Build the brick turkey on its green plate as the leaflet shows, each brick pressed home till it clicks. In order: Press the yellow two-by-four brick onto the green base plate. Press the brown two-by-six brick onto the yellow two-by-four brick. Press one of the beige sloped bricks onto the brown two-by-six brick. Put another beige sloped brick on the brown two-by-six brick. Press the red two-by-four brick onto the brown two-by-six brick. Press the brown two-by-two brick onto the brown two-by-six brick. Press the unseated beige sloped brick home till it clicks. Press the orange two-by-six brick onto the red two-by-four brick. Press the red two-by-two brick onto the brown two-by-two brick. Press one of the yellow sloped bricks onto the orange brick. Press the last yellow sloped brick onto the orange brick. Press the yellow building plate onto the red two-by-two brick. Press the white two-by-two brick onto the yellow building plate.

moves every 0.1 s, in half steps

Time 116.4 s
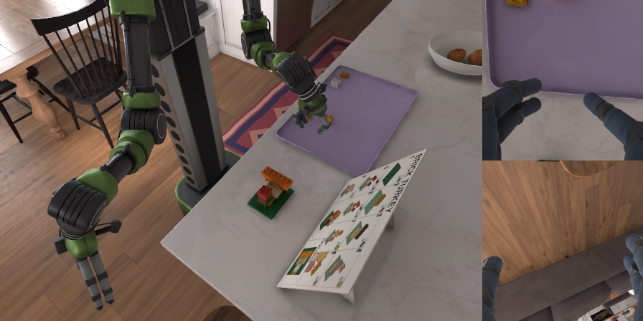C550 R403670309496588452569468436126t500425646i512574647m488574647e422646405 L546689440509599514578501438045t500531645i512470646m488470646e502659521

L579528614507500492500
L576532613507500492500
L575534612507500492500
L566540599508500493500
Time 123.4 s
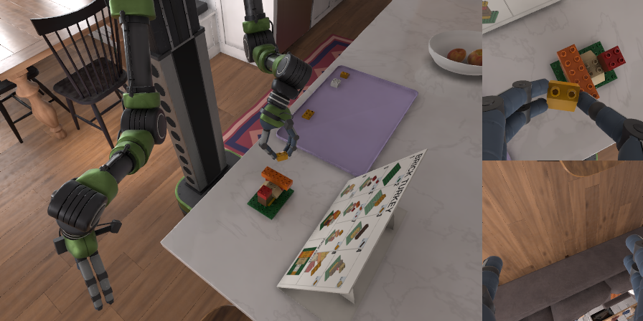C550 R403670309496588452569468436126t500425646i512574647m488574647e422646405 L515679402513593465409497458027t500522645i512479647m488478646e504655509

L465514457522426511500
L470518466516434507500m500512496
L480526479509452504500
L489526492503468501500
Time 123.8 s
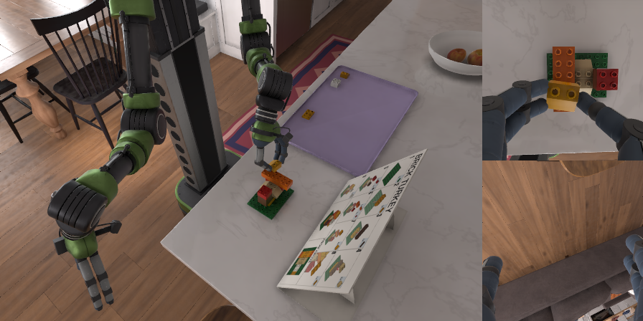C550 R403670308496588452569468436126t500425646i512574647m488574647e422646405 L510682395519596482433499426026t500522645i512479647m488478646e501652501

L498522501t500491497i500510497m500508498
hold
hold
L499498503500500500500t500490497
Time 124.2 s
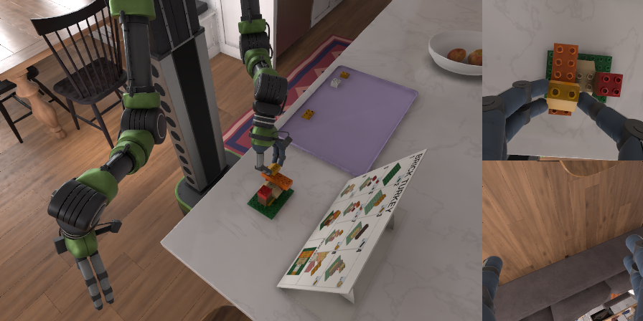C550 R403670309496588452569468436126t500425646i512574647m488574647e422646405 L510685395520597484438500421027t500522645i512479647m488478646e500652502

hold
hold
hold
hold
hold
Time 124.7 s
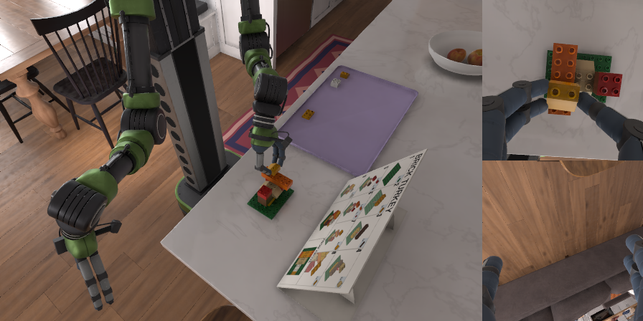C550 R403670309496588452569468436126t500425646i512574647m488574647e422646405 L509685395520597484438500421027t500522645i512479647m488478646e500652501

hold
hold
L497508504502494499500
L497516504504490498500
L497520504504490498500
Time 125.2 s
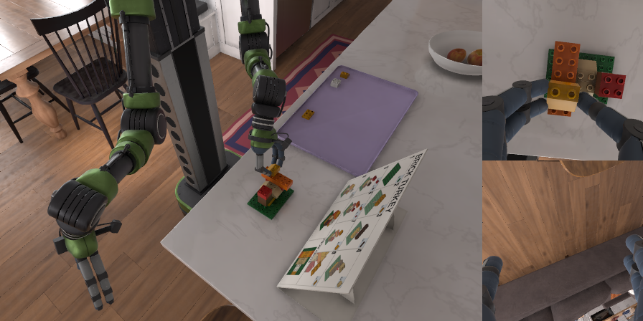C550 R403670309496588452569468436126t500425646i512574647m488574647e422646405 L509687395521597486441501419027t500522645i512479647m488478646e500652501

L499514503
L500508504
hold
L500500504500500500500
hold
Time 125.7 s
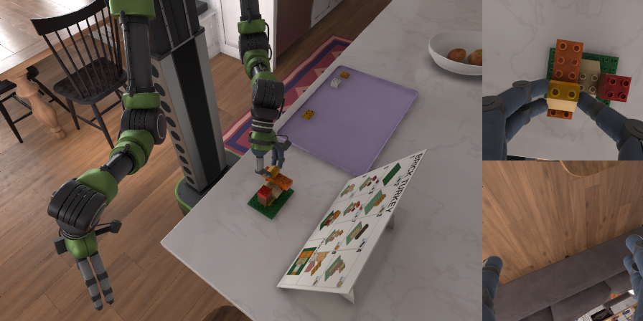C550 R403670309496588452569468436126t500425646i512574647m488574647e422646405 L509689395522597487442502418027t500522645i512479647m488478646e499652501

hold
L498502501
L498506501
L499512503
L499516503
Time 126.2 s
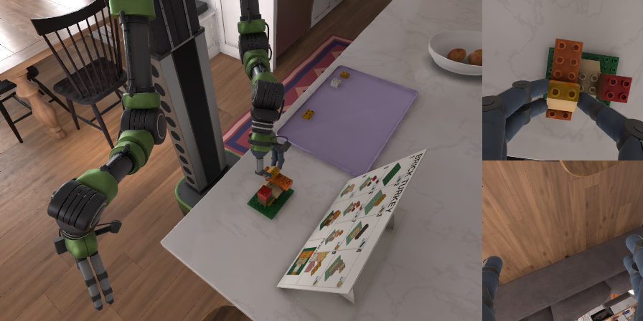C550 R403670309496588452569468436126t500425646i512574647m488574647e422646405 L509689395522597487442502418027t500522645i512479646m488478646e499652501

L500518504m500509497
L500520504t500488497i500511497m500510497
L500518504t500487496i500513496m500511497
L500512504t500486496m500512497
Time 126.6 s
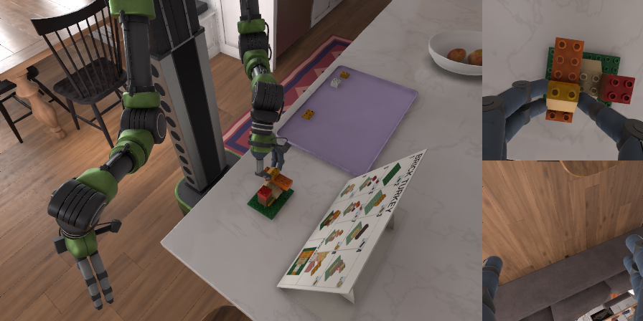C550 R403670309496588452569468436126t500425646i512574647m488574647e423646405 L509691395522597486442502418026t500522644i512479646m488478646e499652502

L500504504
L500498504
hold
L500498504
hold
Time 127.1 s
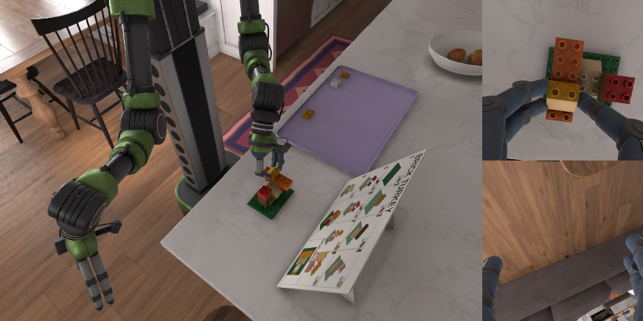C550 R403670308496588452569468436126t500425646i512574647m488574647e423646405 L509690395522597487442502419026t500522645i512479646m488478646e499652502

hold
L499498503t500491498i500508498m500507498
L499494503t500497499i500503499m500503499
L499488503t500501500i500499500m500499500
L499480503t500502500i500498500m500498500
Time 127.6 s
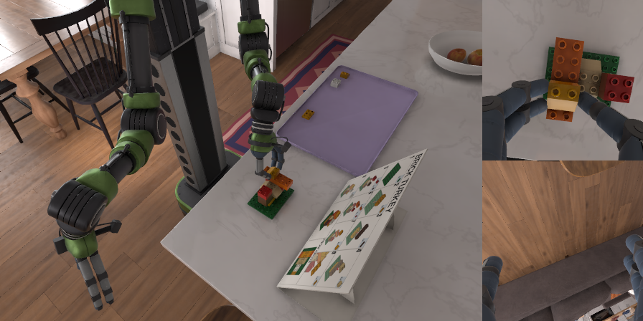C550 R403670309496588452569468436126t500425646i512574647m488574647e422646405 L509690395522597487442502418030t500524645i512478647m488477646e499652501

L499466503t500503500i500497500m500497500
L501454506501498502500t500504500i500496500m500496500
L512446521502492504500t500507500i500493500m500494500
L525446541503484505500m500495500
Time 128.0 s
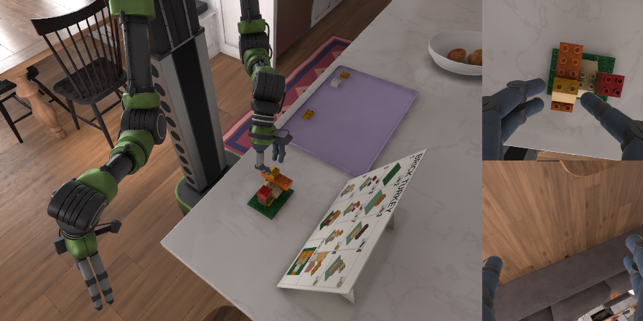C550 R403670308496588452569468436126t500425646i512574647m488574647e422646405 L509683396521597488443502418038t500528645i512474647m488473646e499651501

L544456572504476507500t500504500
L560470597505470509500i500498500m500498500
L569484613506466511500
L573494620506464511500
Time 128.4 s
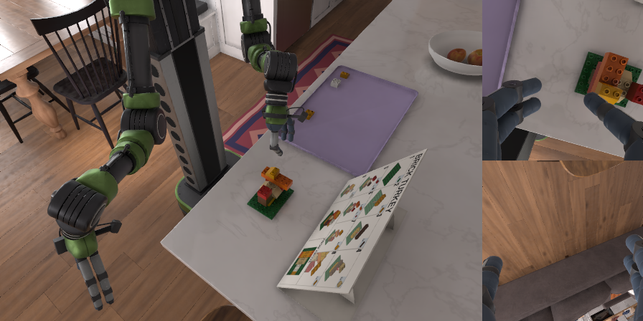C550 R403670309496588452569468436126t500425646i512574647m488574647e422646405 L520677412517598494459501409045t500532645i512470647m488469646e502655509

L573502620506464511500
L573506620504466511500
L573510620504466511500
L573512620503466510500
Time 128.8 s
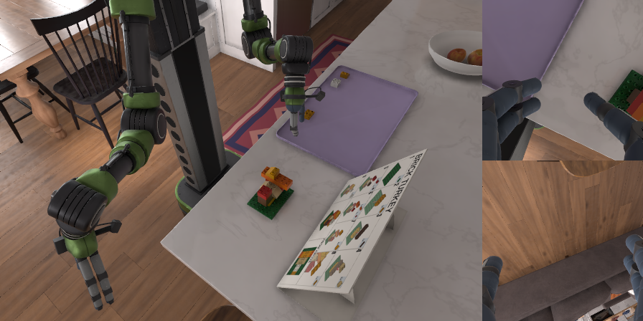C550 R403670309496588452569468436126t500425646i512574647m488574647e422646405 L533679432511599499479501402045t500532645i512469647m488469646e503659522

L574516619503464510500
L573518620501464511500
L573520620501464511500
L573520620500466512500
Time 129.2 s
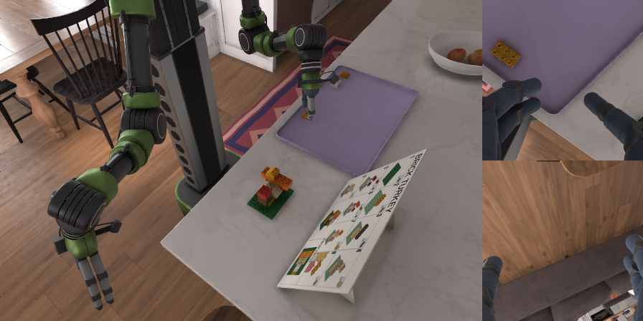C550 R403670309496588452569468436126t500425646i512574647m488574647e422646405 L544681450505600501497501400045t500532645i512469647m488469646e501662535

L573520620500466512500
L573518620500466512500
L573520620500464512500
L573518620499464510500
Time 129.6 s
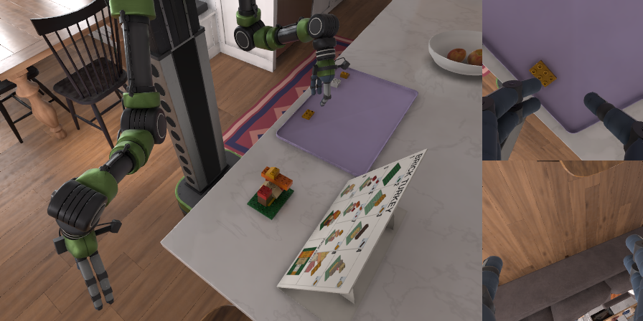C550 R403670309496588452569468436126t500425646i512574647m488574647e422646405 L558685473496600500521501402045t500532645i512469647m488469646e497662543

L574520622499464510500
L574520622498466508500
L573520620496466509500
L573520620496466509500
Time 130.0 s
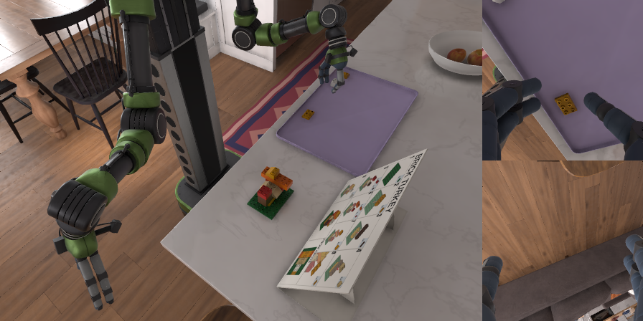C550 R403670309496588452569468436126t500425646i512574647m488574647e422645405 L570689493491599496540500408045t500532645i512469647m488469646e494662545

L573520620496466509500
L575520621496466509500
L575520621494466510500
L574520622494464510500
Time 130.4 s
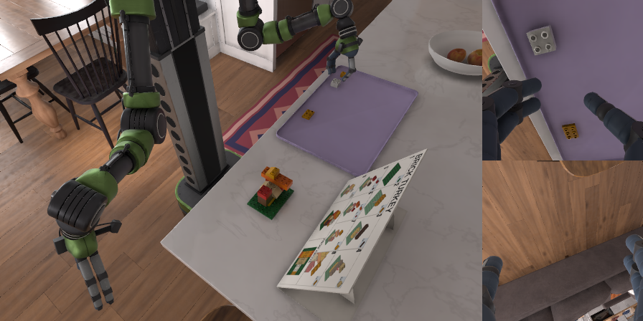C550 R403670309496588452569468436126t500425646i512574647m488574647e422645405 L583692513486598490558500419045t500532645i512469647m488469646e498662544

L573524620493464508500
L569528617493466508500
L562534605494470506500
L551538588496474505500
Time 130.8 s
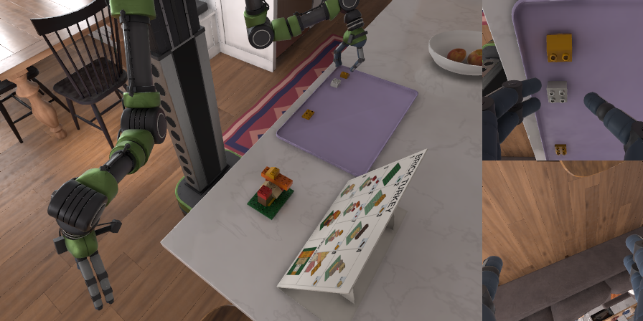C550 R403670309496588452569468436126t500425646i512574647m488574647e422645405 L594697532483597482573500432045t500532645i512469647m488469646e506662545

L533542560496480502500
L517538532498488501500
L507526512500494500500
hold
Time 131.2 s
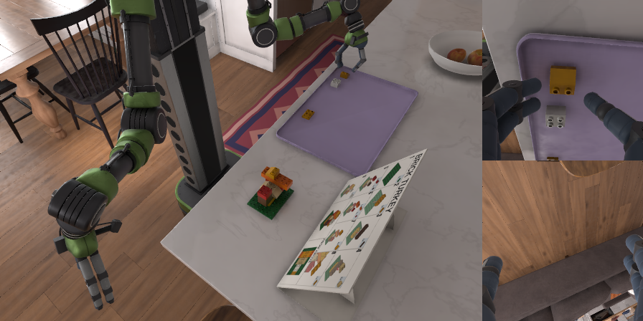C550 R403670309496588452569468436126t500425646i512574647m488574647e422645405 L598703537484597480578500437045t500532645i512469647m488469646e509661547

hold
hold
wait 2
L498500501
hold
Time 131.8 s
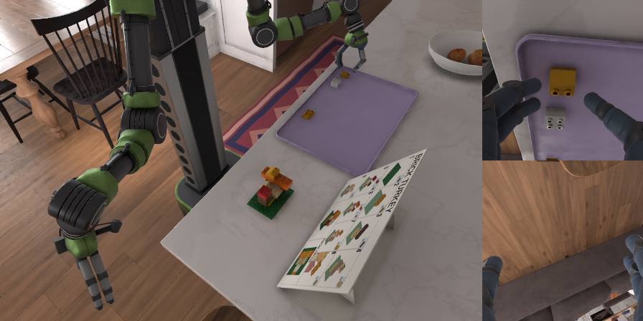C550 R403670309496588452569468436126t500425646i512574647m488574647e422645405 L598703537484597480578500437045t500532645i512469647m488469646e509661546

hold
hold
L498520501500496500500
L496538500498492501500
L495544498
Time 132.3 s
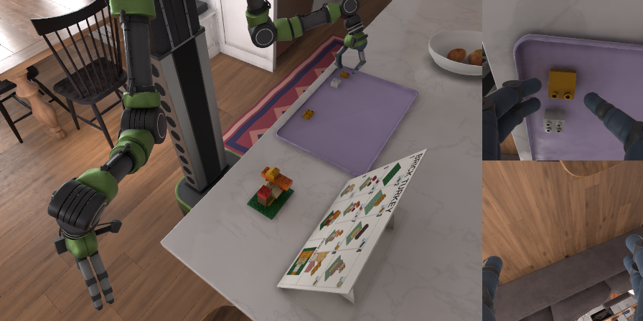C550 R403670309496588452569468436126t500425646i512574647m488574647e422645405 L598705537484597480579500438045t500532645i512469647m488469646e508661546

L496534500
L498518501
L499508503
hold
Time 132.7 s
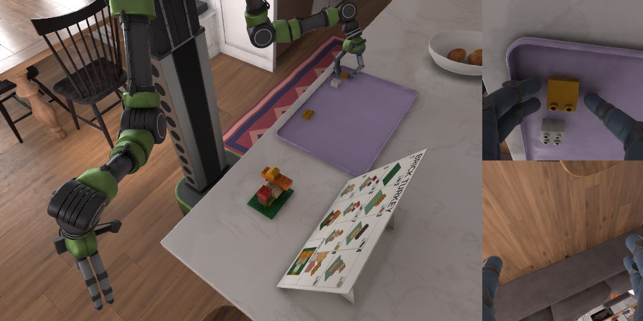C550 R403670309496588452569468436126t500425646i512574647m488574647e422645405 L597710537484596479580500440045t500532645i512470646m488469646e507662546

hold
Lt500496500i500504500m500504500
Lt500488500i500512500m500512500
hold
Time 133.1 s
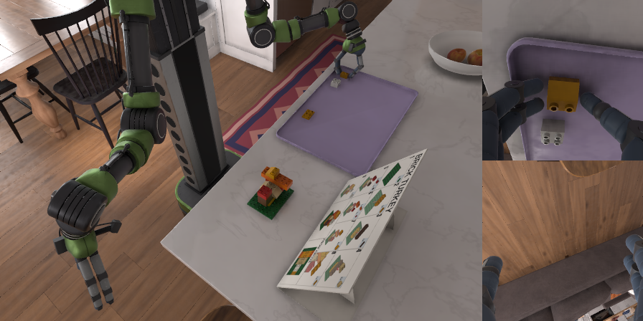C550 R403670309496588452569468436126t500425646i512574647m488574647e422645405 L597710537484597479580500440033t500525645i512474646m488476647e507662546

Lt500499500i500501500m500501500
Lt500496499i500503500m500503499
Lt500489496i500507498m500508497
Lt500484494i500512497m500513496
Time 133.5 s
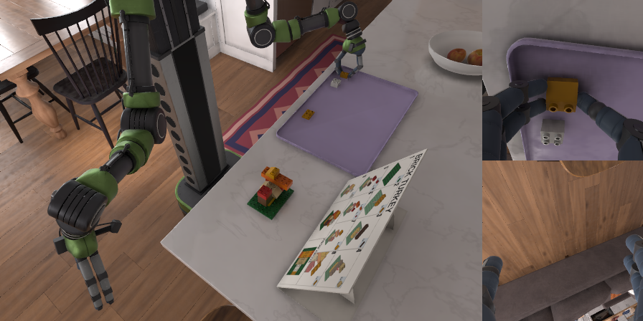C550 R403670309496588452569468436126t500425646i512574647m488574647e422645405 L597710537484597479580500440028t500522645i512476646m488477646e507662546

L499492503
L497480499i500513496m500513496
L492460489499508498500t500490497i500511497m500512497
L482442471500516500500t500492498i500509498m500510498
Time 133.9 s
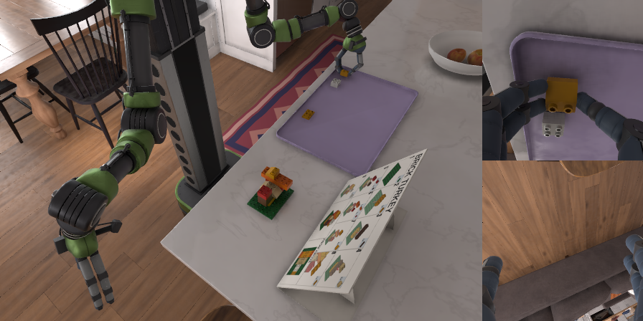C550 R403670309496588452569468436126t500425646i512574647m488574647e422645405 L597706536484597479579500439027t500521644i512477646m488478646e507662546

L467436440500524500500
L451440411500530500500
L439454390500536500500t500490497m500509497
L435462383500538500500t500488496i500510497m500510496
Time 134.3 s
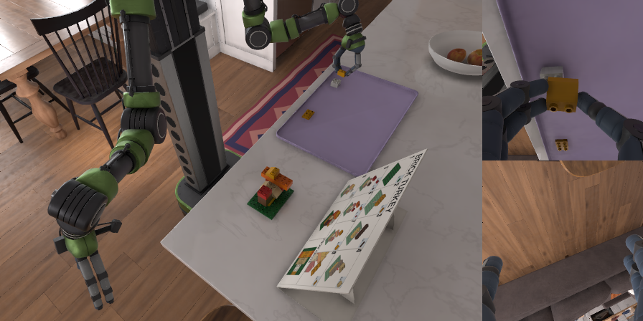C550 R403670309496588452569468436126t500425646i512574647m488574647e422645405 L589697520481597484566500425027t500522645i512477646m488478647e504662544

L434470381498538501500t500487495i500511496m500512496
L434472379498536501500t500486495i500512496
L434476379498536501500
L433476377498536501500
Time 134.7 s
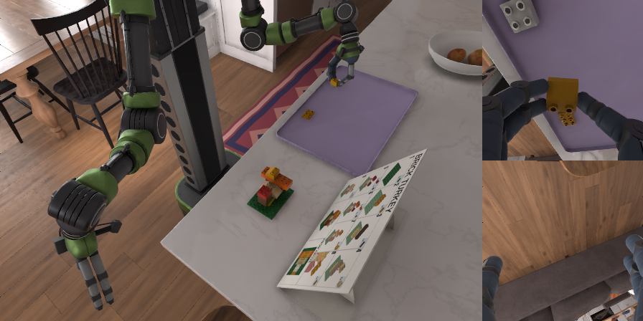C550 R403670309496588452569468436126t500425646i512574647m488574647e422645405 L577692499478597488549501413026t500521644i512478646m488478646e501662543

L434476379498538501500
L433474377496538502500
L434474379496538502500
L433474377498536501500
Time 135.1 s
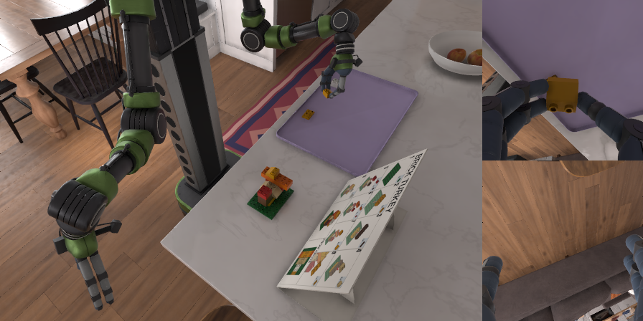C550 R403670309496588452569468436126t500425646i512574647m488574647e422645405 L567688481476597493530501405026t500521644i512478646m488478646e503662540

L434474379498536501500
L433474377498536501500
L434474379498538501500
L433474377498538501500
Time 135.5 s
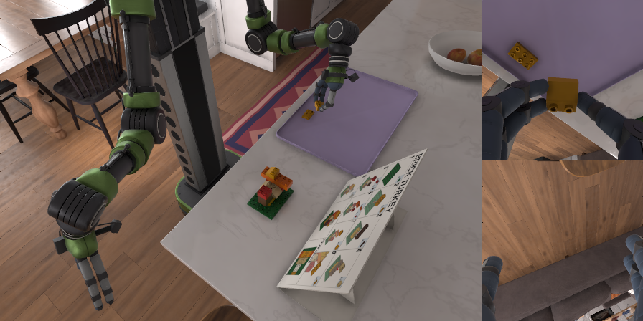C550 R403670309496588452569468436126t500425646i512574647m488574647e422646405 L555684460475597498509501400026t500521644i512478646m488478646e508661533

L434476379498538501500
L434476379498536501500
L434476379498536501500
L433476377498536501500
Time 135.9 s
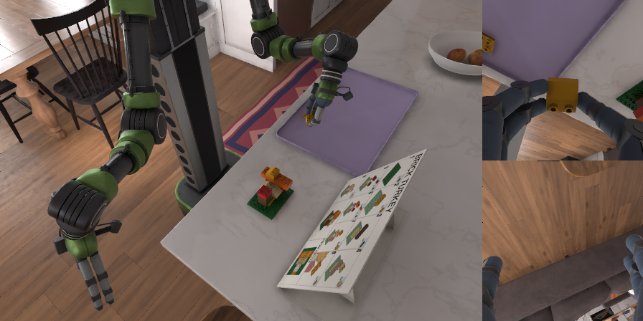C550 R403670309496588452569468436126t500425646i512574647m488574647e422646405 L543680436475597505484501401026t500521644i512478646m488478646e513657519

L433478377498536501500
L433482377498536501500
L431486378498536501500
L431490378498538501500
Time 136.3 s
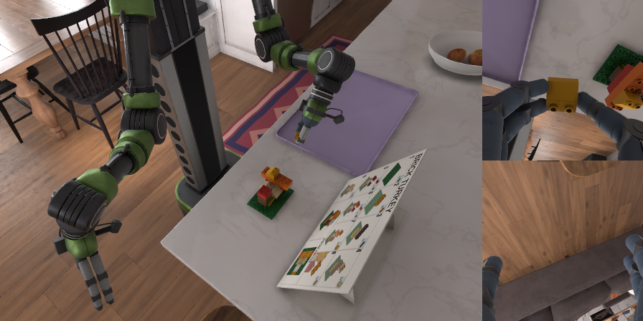C550 R403670308496588452569468436126t500425646i512574647m488574647e422646405 L531677414476596511463501407026t500521644i512478646m488478646e516650502

L432494380497538499500
L433500382497536499500
L439512394497532499500
L449522412498528501500
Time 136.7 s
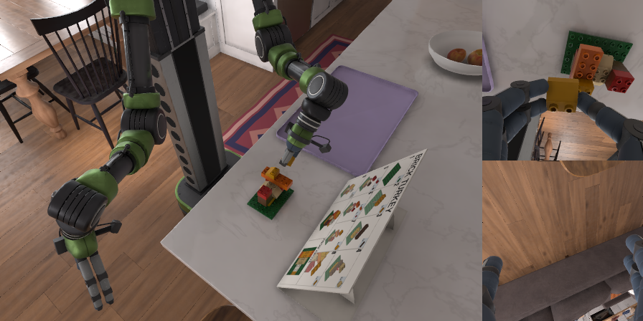C550 R403670308496588452569468436126t500425646i512574647m488574647e422646405 L521677396479597515446501416026t500521644i512478646m488478646e515638484

L467532445498520501500
L485534472
L496524493497504499500
L499512503t500492498i500508498m500508498
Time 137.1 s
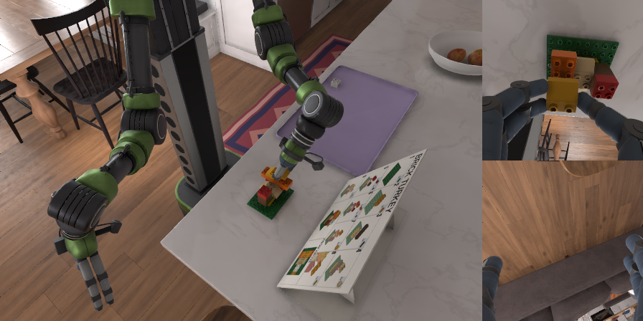C550 R403670308496588452569468436126t500425646i512574647m488574647e422646405 L517683388480597517438501421026t500521644i512478646m488478646e515631477

hold
L500500504498500501500
L499498503
hold
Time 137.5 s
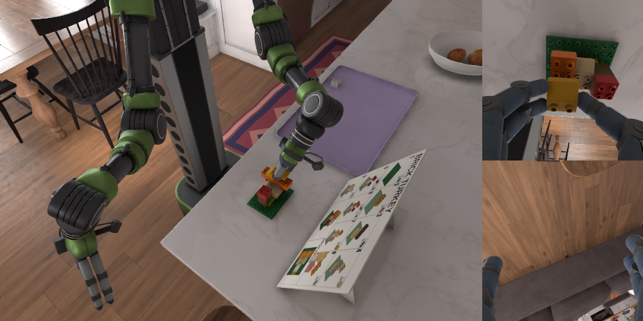C550 R403670309496588452569468436126t500425646i512574647m488574647e422646405 L517684389480597516438500422027t500522645i512478646m488478646e515631477

L499500503500500500500
L497512506502502499500
L495524507504506498500
L493528508
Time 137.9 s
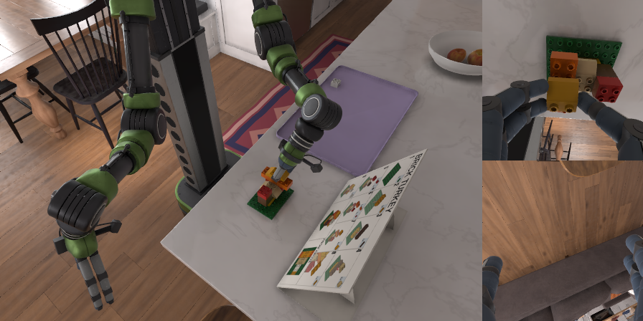C550 R403670309496588452569468436126t500425646i512574647m488574647e422646405 L516686389480596518437501423027t500522645i512478646m488478646e515631477

L496522505
L497512504
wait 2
L500498504
hold
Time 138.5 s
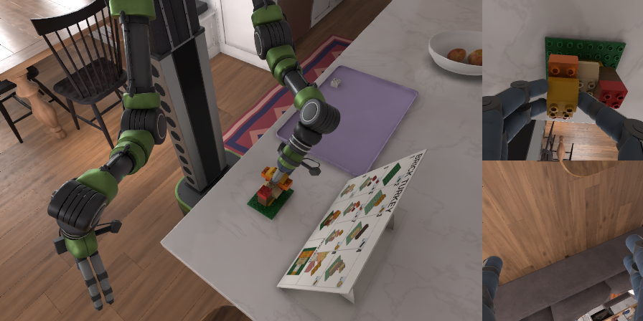C550 R403670309496588452569468436126t500425646i512574647m488574647e422646405 L516689389481596518436502423027t500522645i512478646m488478646e514631476

hold
hold
hold
L500496504
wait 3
L498500505497500499500
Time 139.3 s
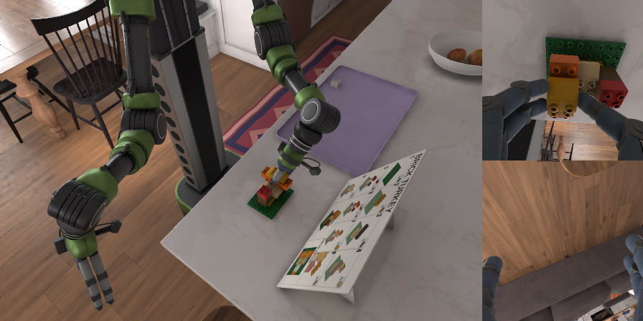C550 R403670309496588452569468436126t500425646i512574647m488574647e422646405 L516688389481596518436502423027t500522645i512478646m488478646e514631477

L497502506
hold
L498504505
L498510505
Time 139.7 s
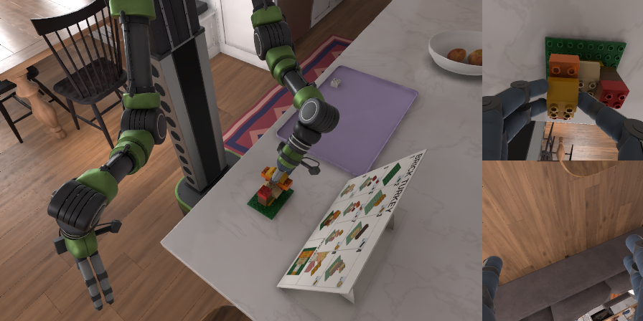C550 R403670309496588452569468436126t500425646i512574647m488574647e422646405 L516689390481597517436501423027t500522645i512478646m488478646e514632478

L498516505
L500516504
L500518504t500489497i500510497m500510497
Lt500488496i500511497m500511497
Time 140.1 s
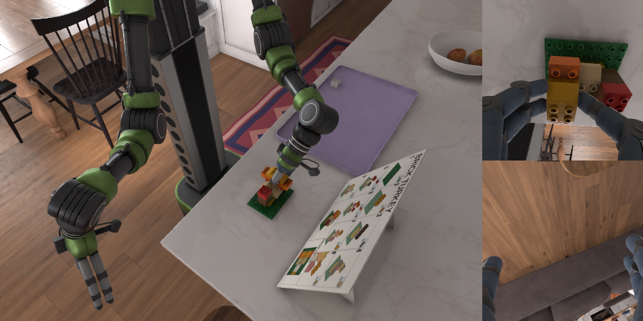C550 R403670309496588452569468436126t500425646i512574647m488574647e422646405 L516691390481597517436501423027t500522645i512478646m488479646e514632477

Lt500486495i500512496m500512496
L500504504i500512497
L500498504
L500496504
hold
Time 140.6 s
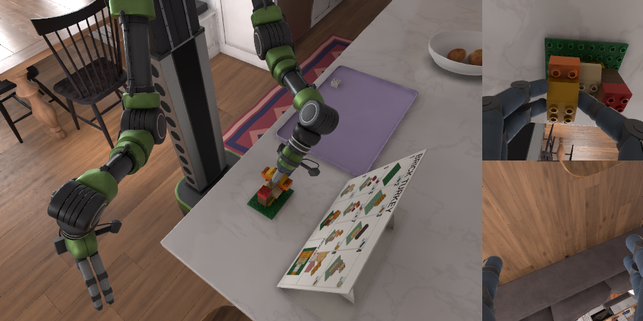C550 R403670308496588452569468436126t500425646i512574647m488574647e422646405 L516691390481597517436501423026t500522645i512478646m488479646e514632477

hold
Lt500491498i500508498m500508498
hold
Lt500493498i500506498m500506498
L497496504t500497499i500502499m500502499
L499494503t500500499i500499500m500499500
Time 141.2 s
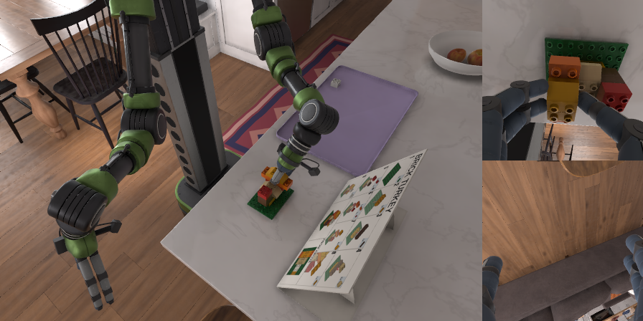C550 R403670309496588452569468436126t500425646i512574647m488574647e422646405 L516690390481597517436501423028t500523645i512477646m488478646e514632478

L499488503t500502500i500498500m500498500
L499480503t500503500i500497500m500497500
L499464503t500504500i500496500m500496500
L499454507t500505500m500496500
